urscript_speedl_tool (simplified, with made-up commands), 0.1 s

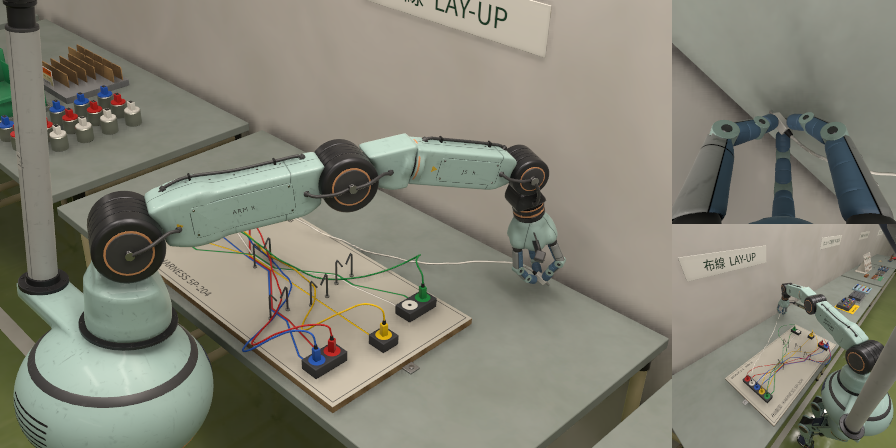R 393 1011 1446, 23 97 7, -84 16 51, 12, tips 0 -16 145, 12 6 146, -12 5 146. Base. Camera 1044, 0 52 85, 100 1 0

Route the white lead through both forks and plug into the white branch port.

speedl(in_tool([0.000, 0.000, 0.000, 0.00, 0.00, 0.00]), a=5)
rq_move(255)
set_thumb([0.000, 0.000, 0.000])
set_index([-0.012, 0.008, -0.008])
set_middle([0.000, 0.000, 0.000])
set_base([0.000, 0.000, 0.00])
